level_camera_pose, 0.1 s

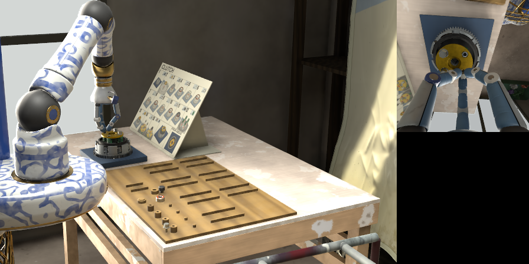R -319 596 2049, 0 100 -1, -100 0 -5, 7, tips 0 -11 146, 10 6 146, -11 6 146. Base. Camera 708, 0 29 96, 100 -1 0
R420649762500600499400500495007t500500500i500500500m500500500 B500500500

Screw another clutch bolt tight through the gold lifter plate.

R421649762501600499413500452000t500510495i488492493m512493493
